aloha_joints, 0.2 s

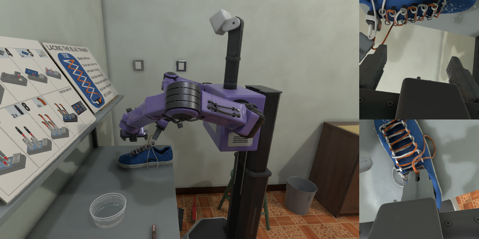R joints 108 38 71 136 -80 -100 142, 401 -98 150, 44 -9 -89, -20 -98 0, 4. L joints 116 29 51 101 -7 -31 117, 501 -40 176, 3 -77 -64, 100 4 0, 94. Torso joints 738. Base. Camera 379 862 567, -11 -94 -31, -99 10 2
[2.032, 0.498, 0.895, 1.759, -0.122, -0.535, 2.038, 1.00, 1.891, 0.672, 1.242, 2.371, -1.392, -1.753, 2.480, 0.05, 0.738, 0.000, 0.000, 0.000]

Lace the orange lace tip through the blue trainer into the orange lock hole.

[2.031, 0.497, 0.895, 1.758, -0.122, -0.536, 2.038, 1.00, 1.884, 0.669, 1.235, 2.369, -1.406, -1.748, 2.482, 0.00, 0.738, 0.000, 0.000, 0.000]
